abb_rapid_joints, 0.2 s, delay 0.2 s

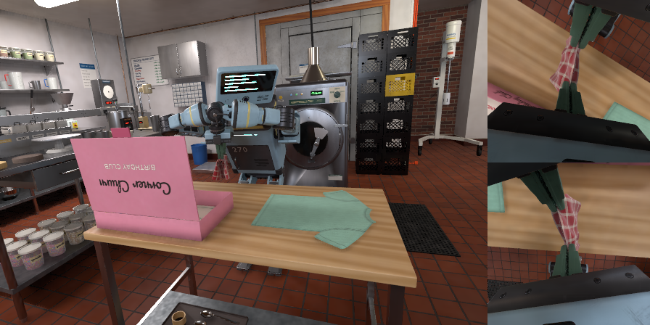R joints 138 19 -77 113 93 -98 79, 443 -16 178, 23 7 -97, 27 -96 0, 3. L joints 140 10 -87 73 116 -101 -98, 524 8 177, -23 -7 -97, -27 96 -1, 2. Torso joints 256. Base. Camera 1632 532 436, -91 -34 -24, -33 94 -7
T_ROB_R: MoveAbsJ [137.8,18.8,-77.0,113.4,93.2,-98.2,79.3], vmax, fine, tool0;
T_ROB_R: g_MoveTo 2.6;
T_ROB_L: MoveAbsJ [140.0,10.3,-86.7,72.9,115.5,-101.1,-97.8], vmax, fine, tool0;
T_ROB_L: g_MoveTo 1.9;
Set_torso [256.0];
Set_base [0.0,0.0,0.0];

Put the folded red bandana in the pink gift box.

T_ROB_R: MoveAbsJ [136.2,23.2,-73.8,112.3,94.5,-97.7,59.4], vmax, fine, tool0;
T_ROB_R: g_MoveTo 0.0;
T_ROB_L: MoveAbsJ [141.0,11.6,-86.2,72.3,116.5,-99.5,-84.2], vmax, fine, tool0;
T_ROB_L: g_MoveTo 0.0;
Set_base [0.1,-0.1,0.0];
